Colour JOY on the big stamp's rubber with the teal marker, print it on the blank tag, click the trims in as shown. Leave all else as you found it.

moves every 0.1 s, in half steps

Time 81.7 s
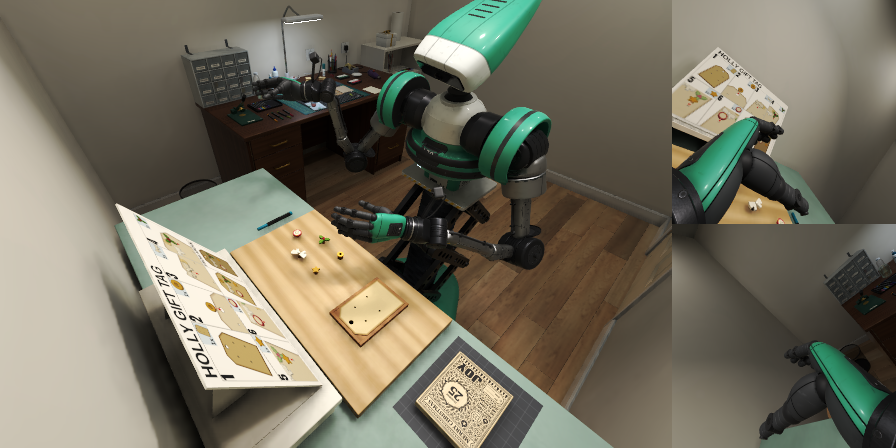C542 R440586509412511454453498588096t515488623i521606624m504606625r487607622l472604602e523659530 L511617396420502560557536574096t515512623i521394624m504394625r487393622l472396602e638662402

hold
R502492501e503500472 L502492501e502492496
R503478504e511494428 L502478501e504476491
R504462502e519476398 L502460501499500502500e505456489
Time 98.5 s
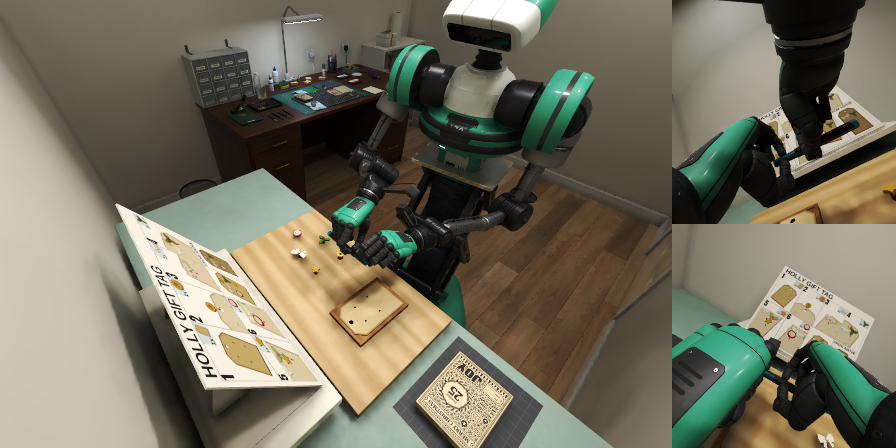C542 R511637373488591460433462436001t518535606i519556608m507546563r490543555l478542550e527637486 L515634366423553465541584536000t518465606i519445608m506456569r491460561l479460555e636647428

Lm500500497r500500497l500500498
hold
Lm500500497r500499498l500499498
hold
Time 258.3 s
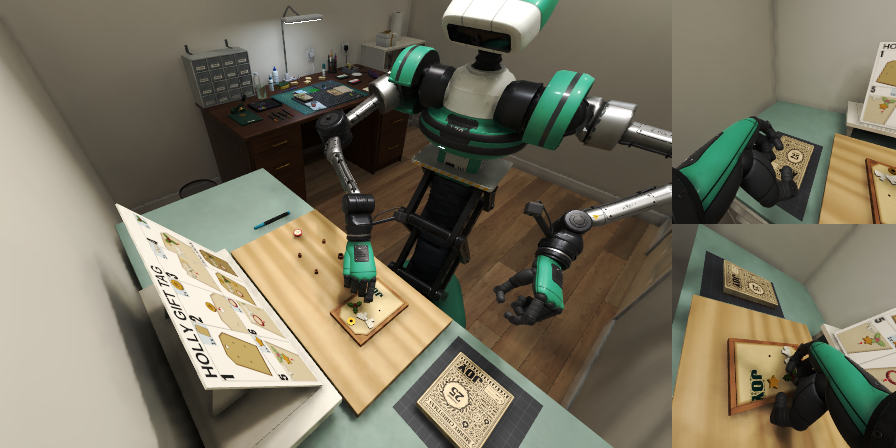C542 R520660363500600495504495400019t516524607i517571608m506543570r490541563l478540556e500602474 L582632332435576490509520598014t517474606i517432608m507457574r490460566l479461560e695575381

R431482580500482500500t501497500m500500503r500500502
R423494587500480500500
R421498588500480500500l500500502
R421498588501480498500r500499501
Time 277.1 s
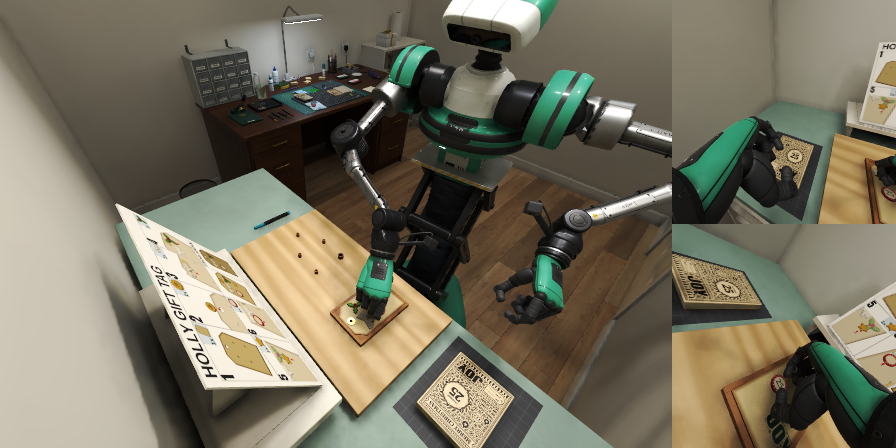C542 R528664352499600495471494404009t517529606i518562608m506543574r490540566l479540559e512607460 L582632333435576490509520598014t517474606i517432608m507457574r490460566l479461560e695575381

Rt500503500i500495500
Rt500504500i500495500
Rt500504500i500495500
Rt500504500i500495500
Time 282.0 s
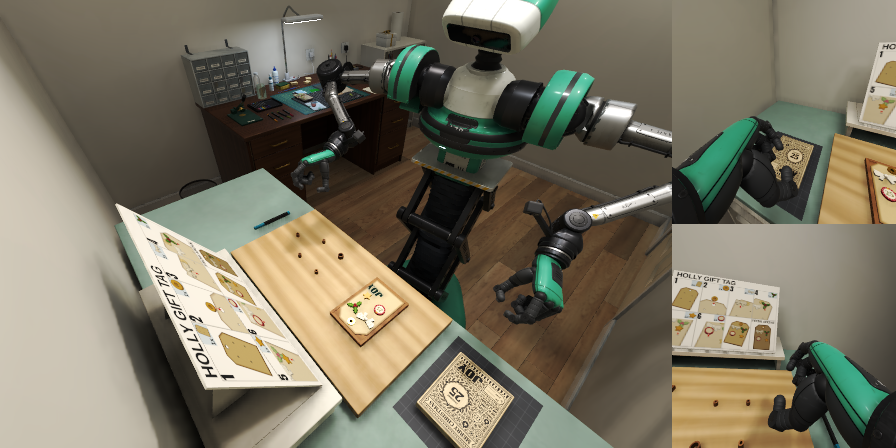C542 R483629425486577438411462473025t517519606i516575607m506543574r490540566l478539560e498584544 L582632333435576490509520598014t517474606i517432608m507457574r490460566l479461560e695575381

hold
hold
hold
hold
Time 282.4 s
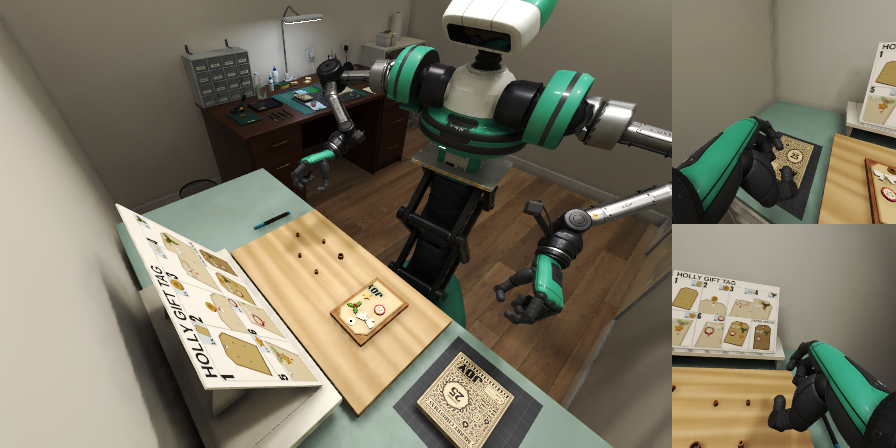C542 R483629425486577438411462473025t517519606i516575607m506543574r490540566l478539560e498585544 L582632333435576490509520598014t517474606i517432608m507457574r490460566l479461560e695575381

done
